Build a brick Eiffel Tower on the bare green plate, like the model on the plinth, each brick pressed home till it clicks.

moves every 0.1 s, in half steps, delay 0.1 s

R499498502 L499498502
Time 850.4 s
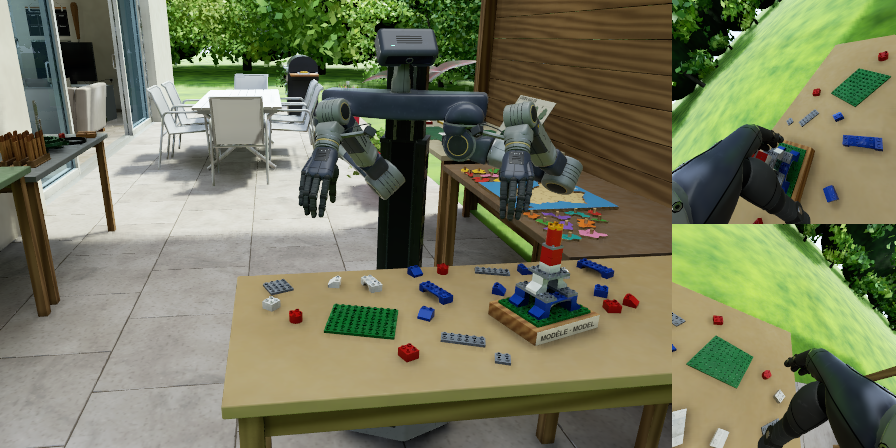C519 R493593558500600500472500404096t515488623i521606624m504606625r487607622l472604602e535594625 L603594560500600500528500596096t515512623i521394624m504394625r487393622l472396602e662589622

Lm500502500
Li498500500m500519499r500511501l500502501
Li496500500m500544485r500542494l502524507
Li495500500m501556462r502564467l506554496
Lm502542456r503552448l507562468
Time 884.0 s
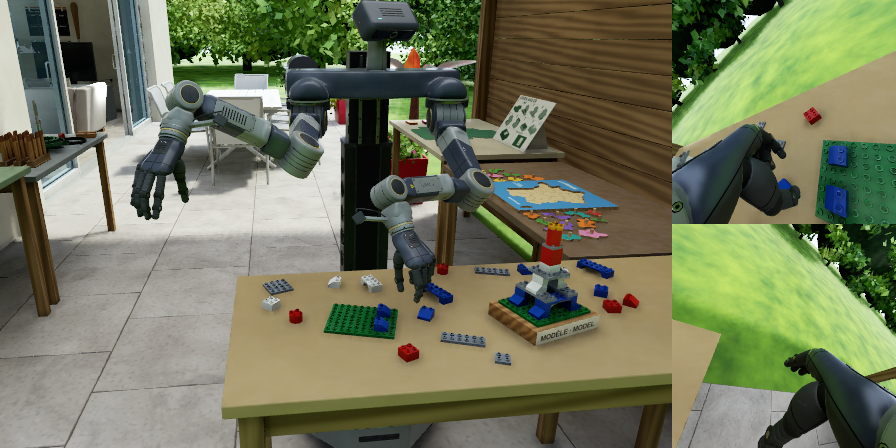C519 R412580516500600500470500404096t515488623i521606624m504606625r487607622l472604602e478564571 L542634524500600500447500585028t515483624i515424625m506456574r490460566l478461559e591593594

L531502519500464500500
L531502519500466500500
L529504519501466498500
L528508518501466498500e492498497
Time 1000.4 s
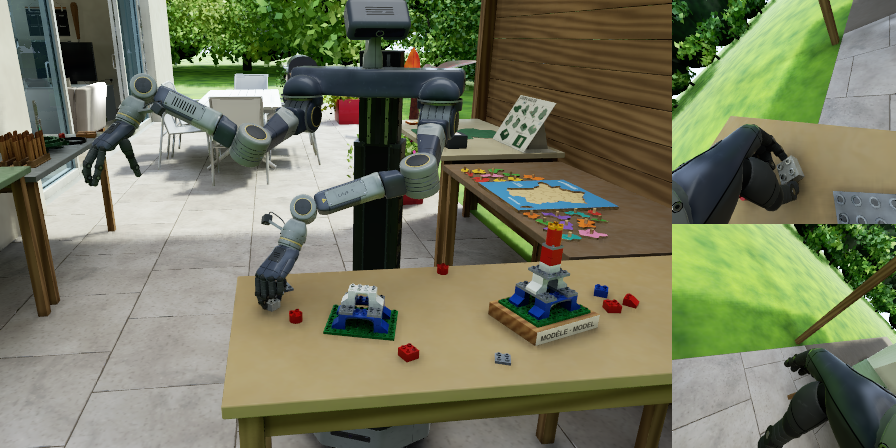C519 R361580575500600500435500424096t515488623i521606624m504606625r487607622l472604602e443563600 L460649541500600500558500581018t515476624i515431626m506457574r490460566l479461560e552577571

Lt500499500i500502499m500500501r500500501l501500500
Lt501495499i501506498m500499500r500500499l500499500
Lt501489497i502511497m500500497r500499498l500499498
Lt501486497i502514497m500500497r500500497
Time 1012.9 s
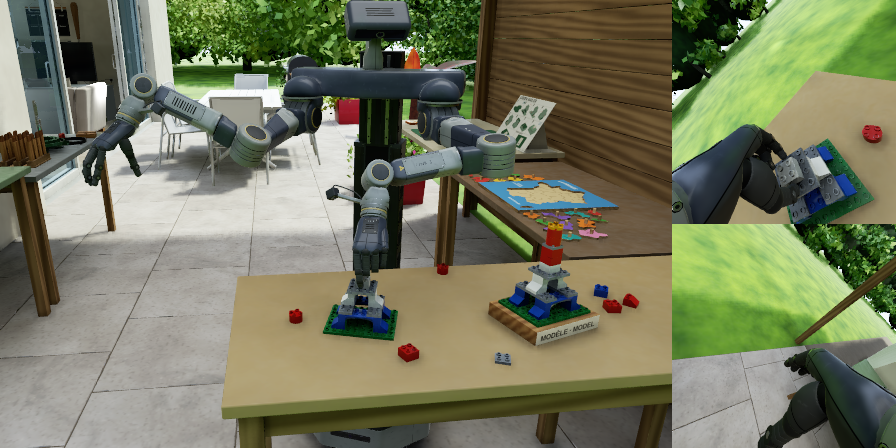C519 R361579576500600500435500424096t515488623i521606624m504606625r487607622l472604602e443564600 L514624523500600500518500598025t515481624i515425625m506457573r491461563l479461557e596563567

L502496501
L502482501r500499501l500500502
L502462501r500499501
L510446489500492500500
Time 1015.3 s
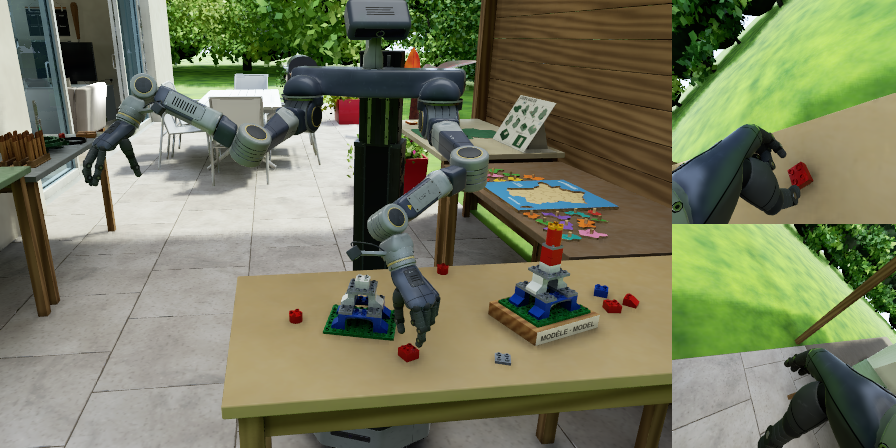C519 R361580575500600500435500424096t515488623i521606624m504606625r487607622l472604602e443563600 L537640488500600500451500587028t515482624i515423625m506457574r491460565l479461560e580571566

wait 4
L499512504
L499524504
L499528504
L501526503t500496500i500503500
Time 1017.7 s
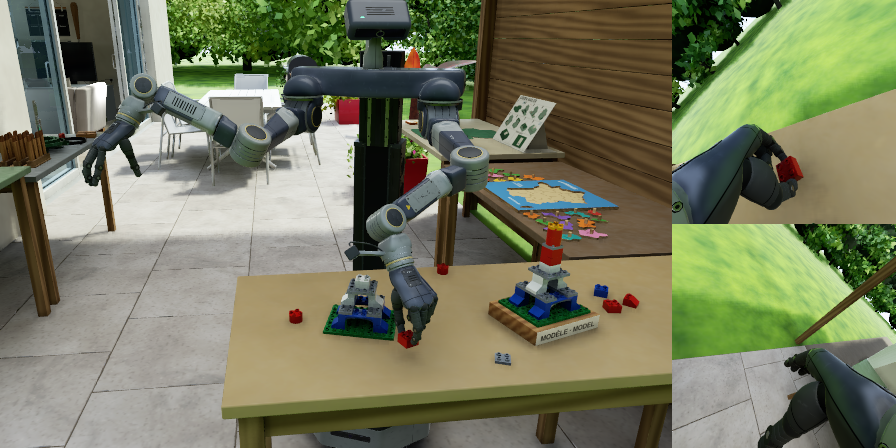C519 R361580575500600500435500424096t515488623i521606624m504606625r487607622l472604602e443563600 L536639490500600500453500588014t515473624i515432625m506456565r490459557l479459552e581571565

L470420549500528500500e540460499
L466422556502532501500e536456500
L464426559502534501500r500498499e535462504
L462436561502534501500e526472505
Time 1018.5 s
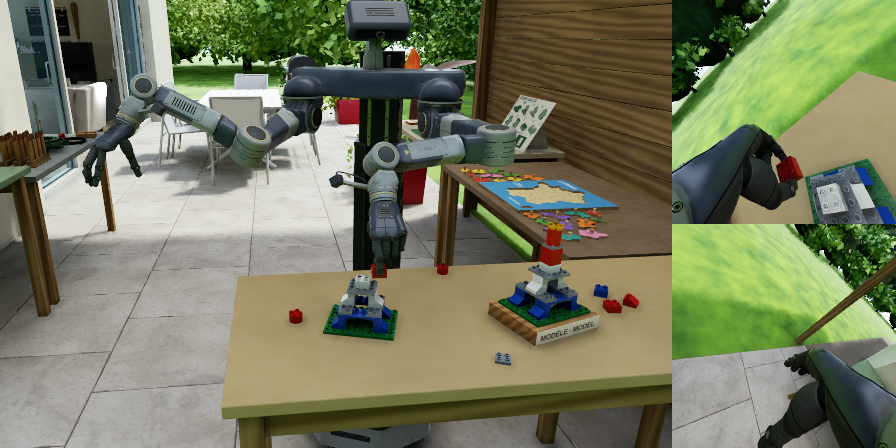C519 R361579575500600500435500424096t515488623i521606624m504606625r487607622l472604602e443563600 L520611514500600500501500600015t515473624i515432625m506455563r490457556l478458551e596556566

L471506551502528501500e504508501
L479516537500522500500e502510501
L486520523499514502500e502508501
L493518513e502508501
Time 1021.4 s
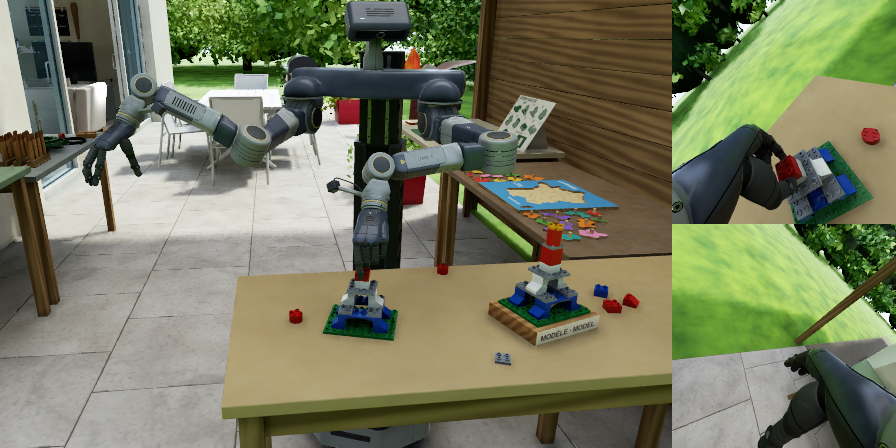C519 R361579576500600500435500424096t515488623i521606624m504606625r487607622l472604602e443564600 L514620523499600499519501598013t515471623i515431625m506455563r490457556l478459551e597562567

hold
Lt505464484i507538483
L501518503t504467485i506536485
L501510503t503475491i504527491
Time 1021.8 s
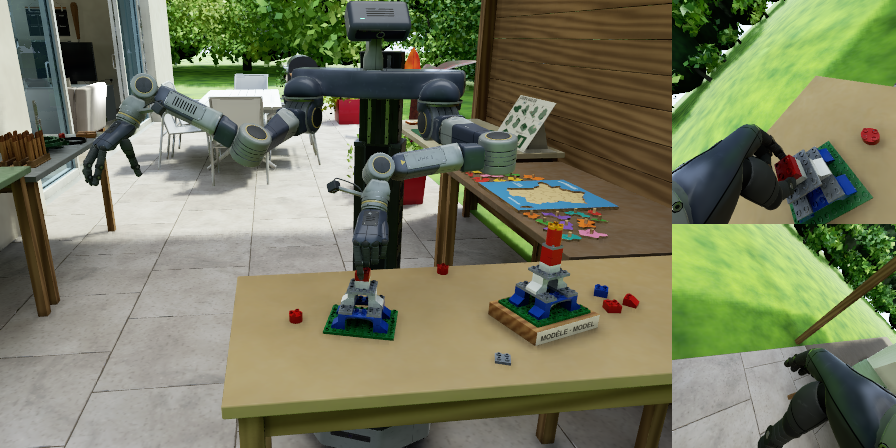C519 R361580576500600500435500424096t515488623i521606624m504606625r487607622l472604602e443564600 L514620524499600499519501598013t515471623i515431625m506455563r490457556l478459551e597562567

L501506503t501491498i501510498
L501504503t500501500i500499500
L502502501t500501500i500498500
L502498501t500502500i500497500
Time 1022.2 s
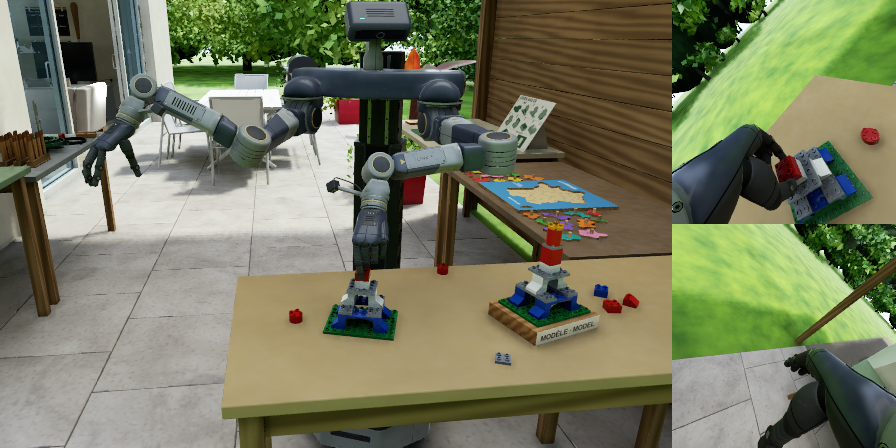C519 R361580575500600500435500424096t515488623i521606624m504606625r487607622l472604602e443564600 L514620523500600500519500598016t514473624i514429625m506455563r490457556l478459551e597562567

L502494501t500503500i500496500
L502492501t500510500i500492500m500501505r500502503l500500503
L502492501t501509500i501495500m500502507r500501503l500501503
Li501499501m500502508r500502507l501502506
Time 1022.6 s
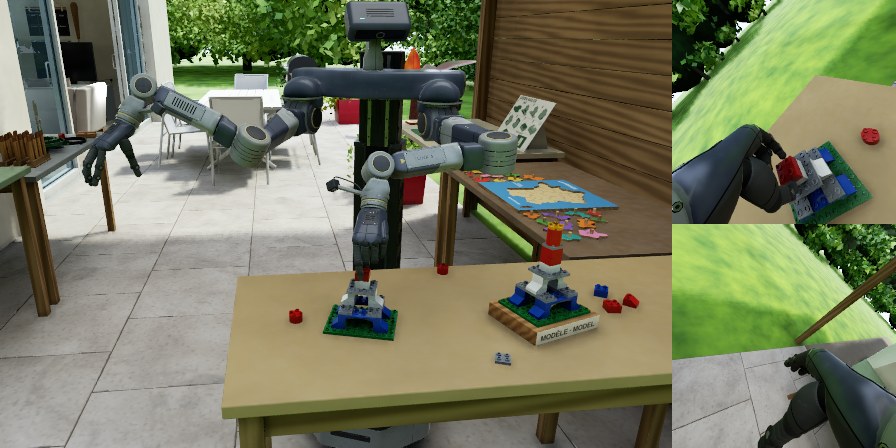C519 R361580575500600500435500424096t515488623i521606624m504606625r487607622l472604602e443564600 L514619523500600500519500598027t514481624i515422625m506457567r490458558l478459553e597561567

Lt500502501m500500506r500501504l500501503
Lt500500501m500499504
L502496501m500499503r500500502l500500502
L501478503e496484499
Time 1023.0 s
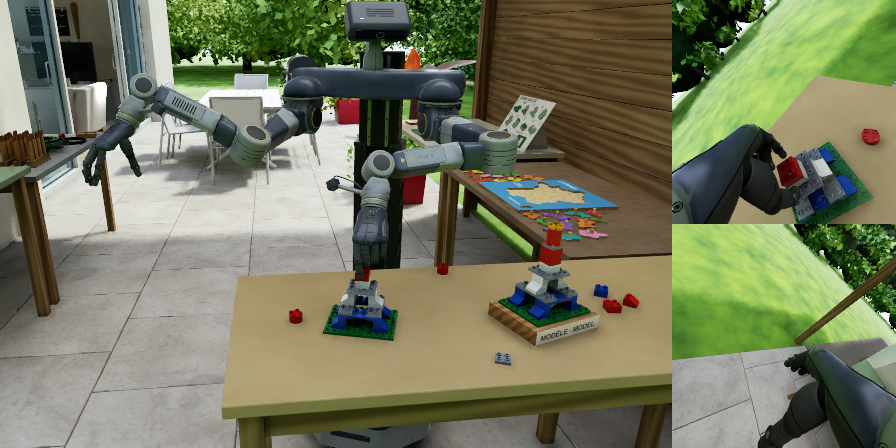C519 R361580575500600500435500424096t515488623i521606624m504606625r487607622l472604602e443564600 L514619523500600500519500598028t515483625i515424626m506457573r490459562l478460556e597561567

L506458502r500500502e503470499
L528444506500492500500r500500502l500500502
L557442507500482500500
L581448510500474500500
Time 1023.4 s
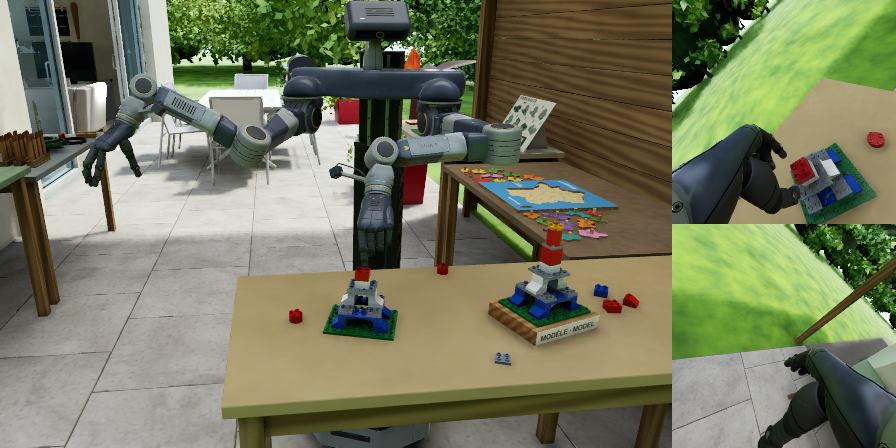C519 R361580575500600500435500424096t515488623i521606624m504606625r487607622l472604602e443564600 L518610524500600500515500599028t515483625i515424626m506457574r490459565l478460558e599556567

L599462514500470500500r500501501e560480528
Re503496499 L605468514500468500500l501501501e563476533
L605468514500466500500e558480535
Re497506501 L604468513503466499500e556484539
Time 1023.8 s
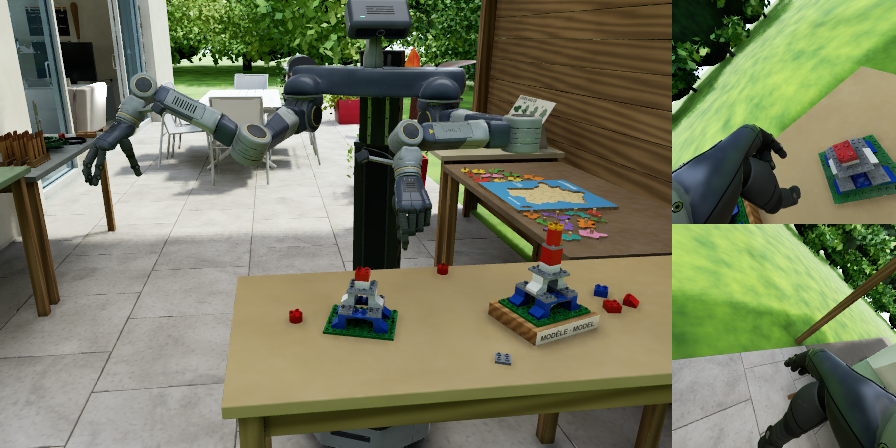C519 R361580576500600500435500424096t515488623i521606624m504606625r487607622l472604602e443563600 L539602526499600499492501600028t515483625i515424626m506457574r490460566l479461560e612551573

L604466511502468501500e551484541
L604468513500468500500e550486545
L604466513500468500500e549480549
L604468513501466498500e543484547
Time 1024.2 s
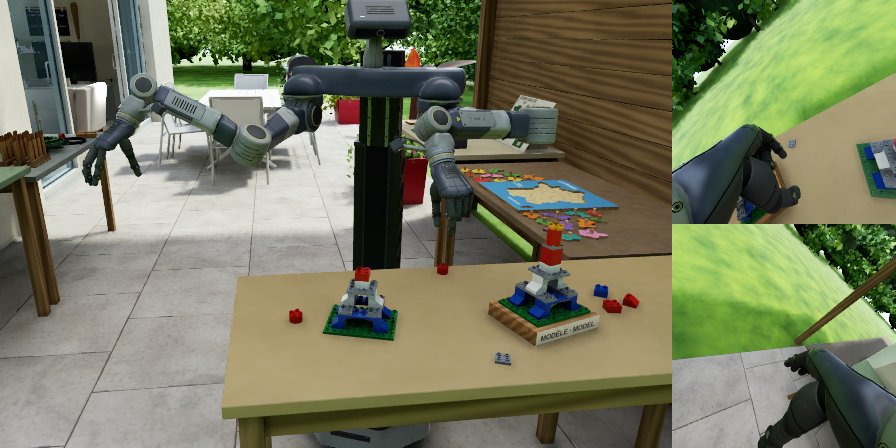C519 R361580575500600500435500424096t515488623i521606624m504606625r487607622l472604602e443564600 L565593528499600500465500594028t515483625i515424626m506457574r490460566l479461560e628547586

L604466513501466498500e538484547
L604468513501468498500e539484552
L604468513500468500500e535486552
L604468513500468500500e528490548
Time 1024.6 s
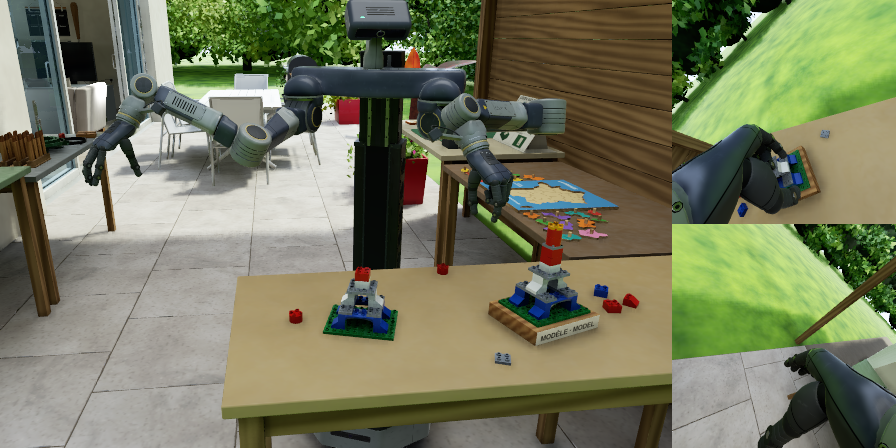C519 R361579575500600500435500424096t515488623i521606624m504606625r487607622l472604602e443563600 L588586530500600500442500582028t515483625i515424626m506457574r490460566l479461560e637543598

L604468513500466500500e524488547
L604470513500466500500e520484545
L604476513501468498500
L604494513501468498500
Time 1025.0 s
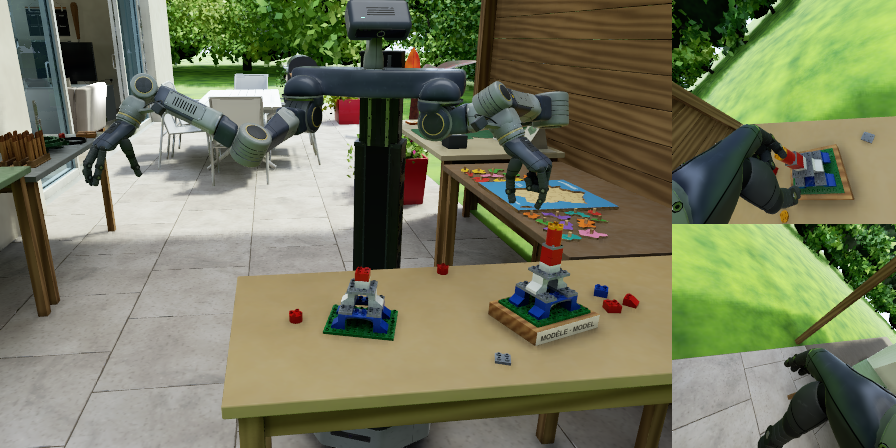C519 R361579575500600500435500424096t515488623i521606624m504606625r487607622l472604602e443563600 L611580533500600500424500565028t515483625i515424626m506457574r490460566l479461560e643541609

L604514513500466500500e515510535
L597536513500468500500e513516530
L589552512501472498500e512526526
L579568511501474498500e510538519
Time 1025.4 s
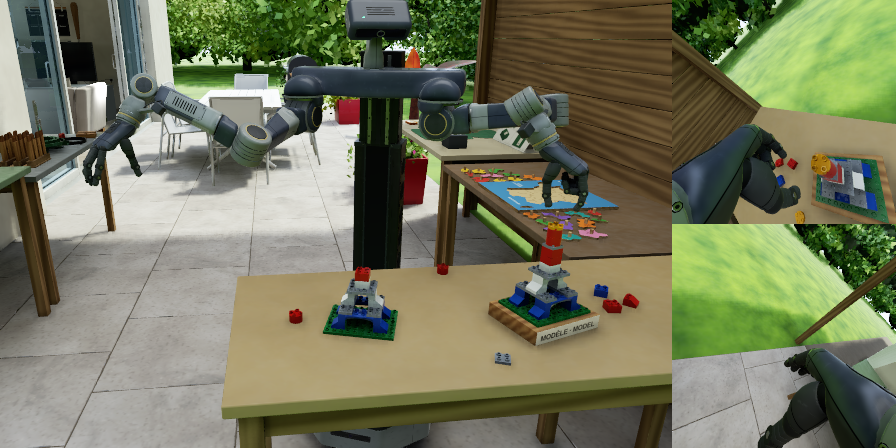C519 R361579575500600500435500424096t515488623i521606624m504606625r487607622l472604602e443563600 L632587535500600500411500545028t515483625i515424626m506457574r490460566l479461560e646545616

L573578511498476499500e507540515
L569582509498478499500e507540517
L569580509500478500500e504540508
L569580509500478500500e501540504
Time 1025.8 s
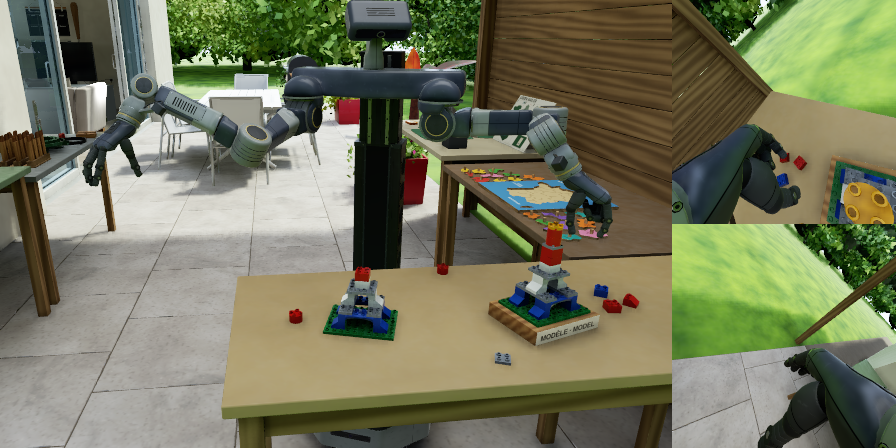C519 R361580575500600500435500424096t515488623i521606624m504606625r487607622l472604602e443564600 L648605537499600500404499529028t515483625i515424626m506457574r490460566l479461560e647554620

L569580509499478497500e498542499
L564584510499480497500e496542494
L559586508500482500500e494544494
L550584507500482500500e491542488
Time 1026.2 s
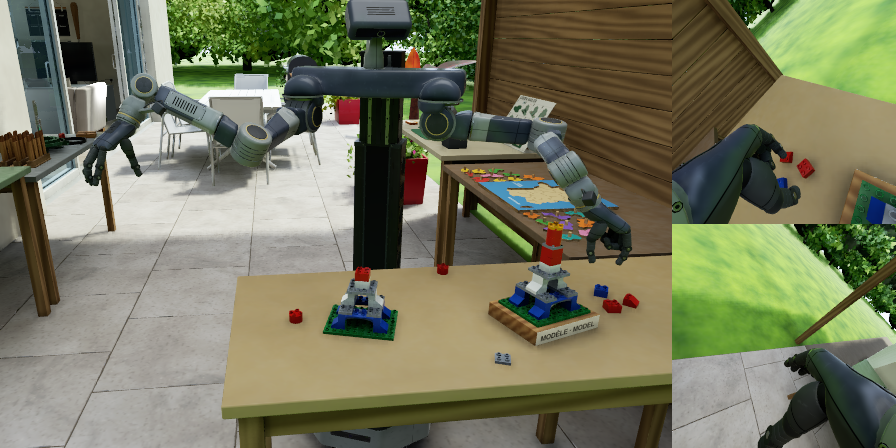C519 R361580575500600500435500424096t515488623i521606624m504606625r487607622l472604602e443563600 L662624538499600500401499514028t515483625i515424626m506457574r490460566l479461560e647563620

L542580506498486499500e491540490
L530564506499490497500
L517546506
L506526502500498500500
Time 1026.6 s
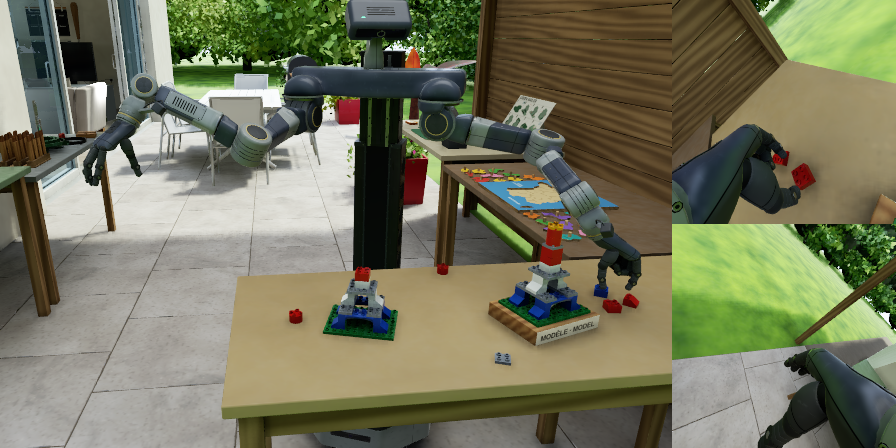C519 R361579575500600500435500424096t515488623i521606624m504606625r487607622l472604602e443563600 L669638539500600500400500506028t515483625i515424626m506457574r490460566l479461560e645569618

L499510502
hold
L499500502
hold
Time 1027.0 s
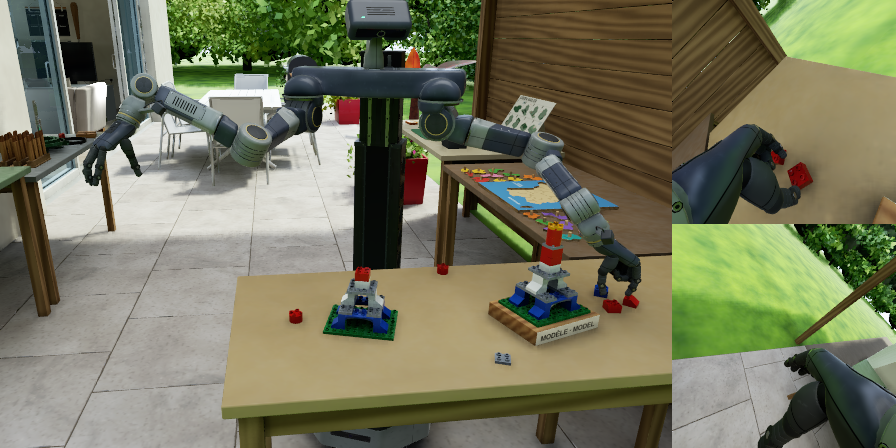C519 R361579575500600500435500424096t515488623i521606624m504606625r487607622l472604602e443563600 L669640539500600500400500505028t515483625i515424626m506457574r490460566l479461560e644571618

hold
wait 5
L497510503
L495522502
L495528502
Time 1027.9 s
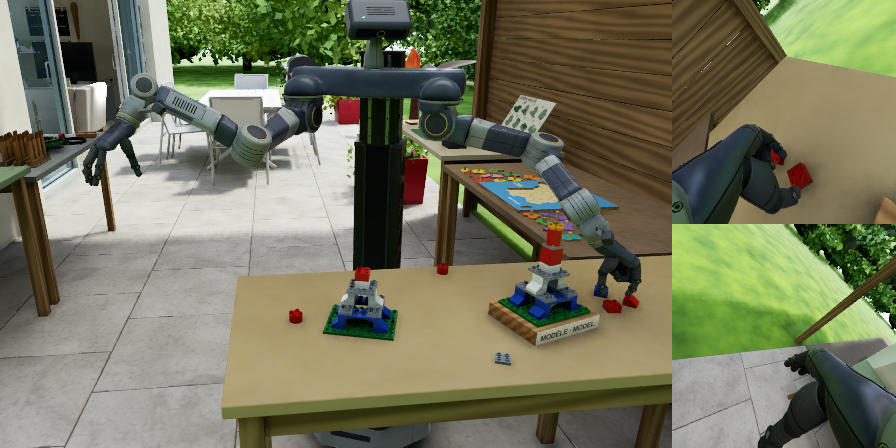C519 R361579575500600500435500424096t515488623i521606624m504606625r487607622l472604602e443563600 L669642539500600500400500505028t515483625i515424626m506457574r490460566l479461560e644573618

L497526501t500495500i499505500
L499522502t500491500i499509500
L499514502t500494499i500506499m500500499r500500499l500500499e498502495
L499506502t500497500i500504500m500500501r499500500
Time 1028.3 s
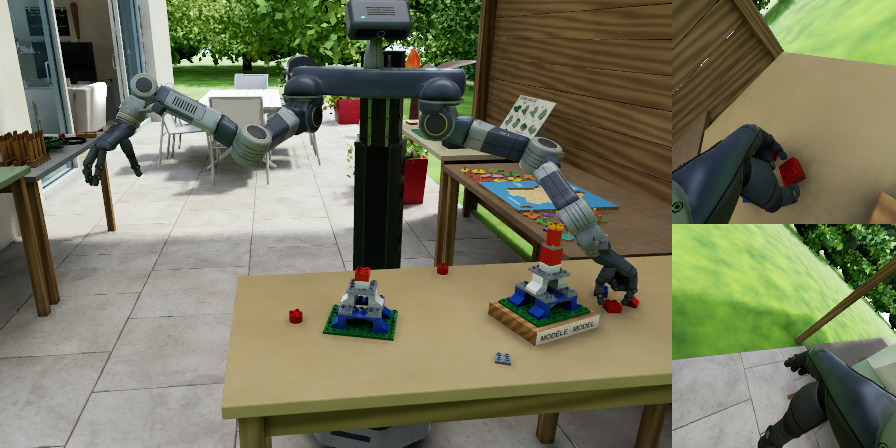C519 R361580575500600500435500424096t515488623i521606624m504606625r487607622l472604602e443564600 L669648539500600500400500505019t515477625i515430626m506457574r490460566l479461560e643575617

Lt500496500i500502500
L499500502t500497499i500505499m500499500
Lt501491498i502510498m500500497r500499498l500499498
Lt501487497i502515496r501500497l501500497
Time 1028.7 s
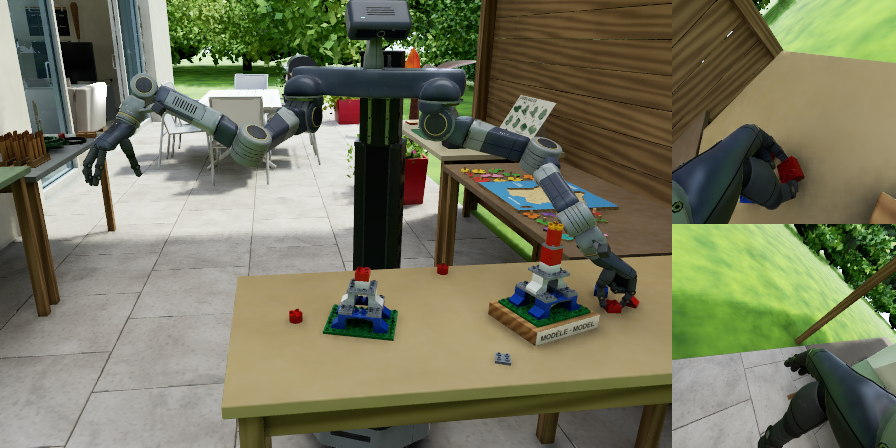C519 R361579575500600500435500424096t515488623i521606624m504606625r487607622l472604602e443564600 L669648539500600500400500505016t515475624i515432625m506456574r489460566l479461559e643575617

Lt501487497m500500497l501499497
Lt501486496i501514496m500500497r500500497l501499497
Li502514496m500500497r500500497
L499494502m500500497r500500497l500500498
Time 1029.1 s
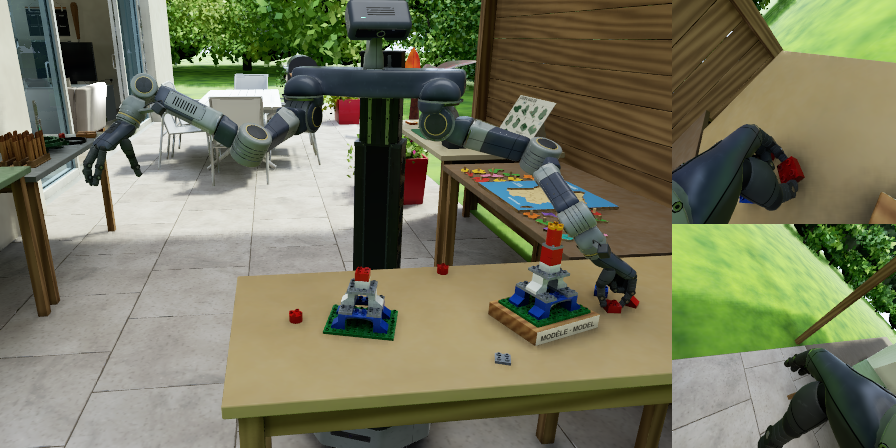C519 R361579575500600500435500424096t515488623i521606624m504606625r487607622l472604602e443564600 L669648539500600500400500505015t515474624i515433625m507456570r490460562l479460555e643575617

L499476502t501486497m500500497r500500497l500500498
L497452501
L489428500498504499500m500500497r500499497l500499498e512464508
L477412500500508500500e513456511
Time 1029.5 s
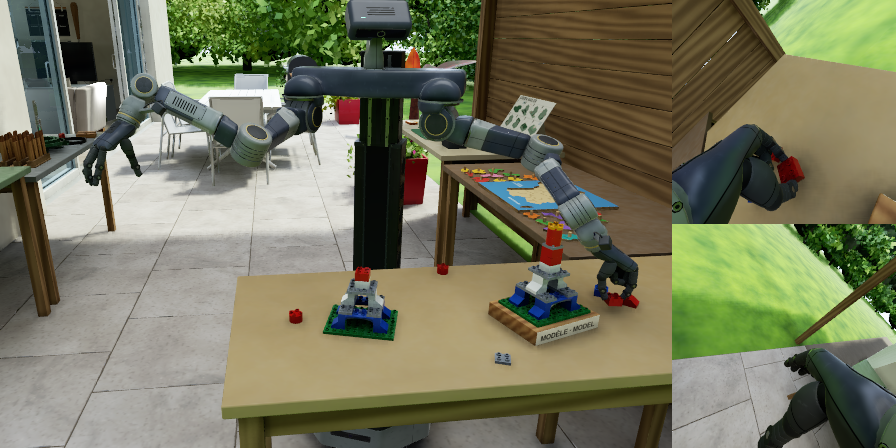C519 R361579575500600500435500424096t515488623i521606624m504606625r487607622l472604602e443563600 L668639538500600500400500507015t515475624i515433625m507456566r490460559l479460553e645571618

L464402500500510500500m500500497l500499498e512452508
L455400497500514500500m500499498r499499499e509454505
L446404496500518500500e506452500
L436408495500520500500
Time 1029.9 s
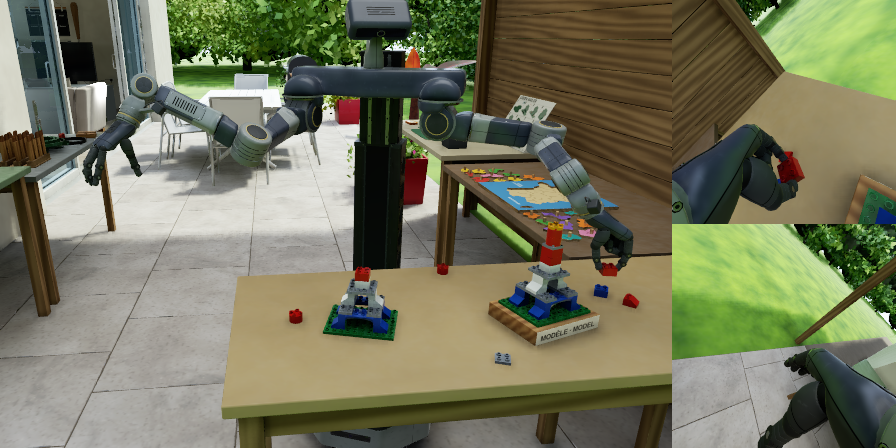C519 R361580575500600500435500424096t515488623i521606624m504606625r487607622l472604602e443564600 L659618538500600500401500517015t515475624i515433625m507456563r490459557l478459551e647560620

L432410493500520500500m500499499r500498499
L432412493501520503500
L432412495501522503500e495454483
L434412496500522500500e495452485
